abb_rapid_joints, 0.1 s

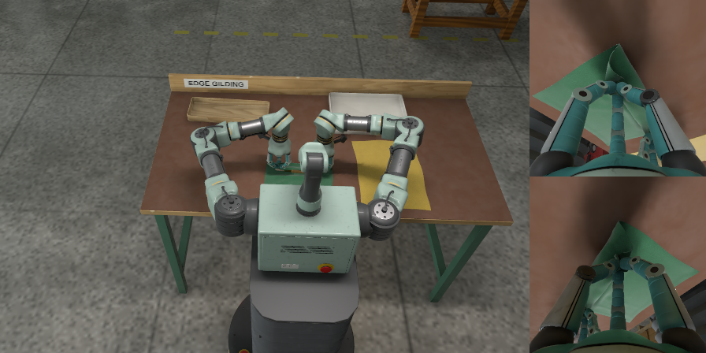R joints 96 27 -99 107 -118 99 52, 465 -88 45, 0 0 -100, -100 4 0, 2, tips 0 -5 147, 9 6 146, -9 6 146. L joints 81 24 -79 104 -139 122 34, 471 77 43, 1 0 -100, 100 -5 1, 1, tips 0 5 147, 8 -5 147, -10 -6 146. Torso joints 267. Base. Camera -698 104 1360, 64 2 -77, 3 -100 1
T_ROB_R: MoveAbsJ [95.6,26.5,-99.1,106.5,-117.8,98.8,51.7], vmax, fine, tool0;
T_ROB_R: g_MoveTo 1.9;
T_ROB_R: Set_thumb [0.0,-4.9,147.1];
T_ROB_R: Set_index [9.5,6.3,146.4];
T_ROB_R: Set_middle [-8.7,5.9,146.1];
T_ROB_L: MoveAbsJ [81.0,24.5,-79.2,104.4,-139.0,122.1,33.7], vmax, fine, tool0;
T_ROB_L: g_MoveTo 1.5;
T_ROB_L: Set_thumb [0.0,5.2,147.4];
T_ROB_L: Set_index [8.1,-5.3,146.6];
T_ROB_L: Set_middle [-9.8,-5.6,146.3];
Set_torso [266.6];
Set_base [0.0,0.0,0.0];

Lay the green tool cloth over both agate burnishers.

T_ROB_R: MoveAbsJ [94.6,26.9,-99.1,109.7,-118.8,98.6,54.6], vmax, fine, tool0;
T_ROB_R: g_MoveTo 10.0;
T_ROB_R: Set_thumb [0.0,13.0,136.3];
T_ROB_R: Set_index [-11.4,-7.0,132.0];
T_ROB_R: Set_middle [11.3,-6.7,132.5];
T_ROB_L: MoveAbsJ [79.7,25.2,-79.2,107.7,-139.5,122.3,36.1], vmax, fine, tool0;
T_ROB_L: g_MoveTo 10.5;
T_ROB_L: Set_thumb [0.0,-13.4,136.8];
T_ROB_L: Set_index [-12.4,7.2,132.1];
T_ROB_L: Set_middle [11.1,6.4,132.3];
